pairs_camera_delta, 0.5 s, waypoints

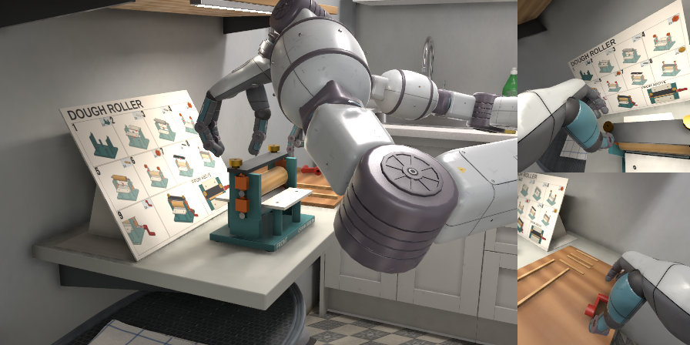R 148 -52 1588, -8 99 -14, -99 -6 15, 64, tips 21 1 153, 21 115 155, 9 54 93. L -42 -51 1030, 0 97 23, 100 1 -4, 45, tips 21 -25 153, 34 -90 155, 9 -91 155. Base. Camera 1249, 0 -97 -23

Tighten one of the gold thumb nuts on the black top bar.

R: position x=+0 y=+0 z=+0 grip=+1 thumb thumb_x=+0 thumb_y=+0 thumb_z=+0 index index_x=+0 index_y=+1 index_z=+0 middle middle_x=+0 middle_y=+0 middle_z=+0 | L: position x=+1 y=+18 z=+3 rotation rx=+0.0 ry=+0.6 rz=-0.4 grip=-17 thumb thumb_x=+0 thumb_y=-8 thumb_z=+0 index index_x=+0 index_y=+10 index_z=+0 middle middle_x=+0 middle_y=+11 middle_z=+0 | base forward=+0 left=+0 turn_left=+0.0
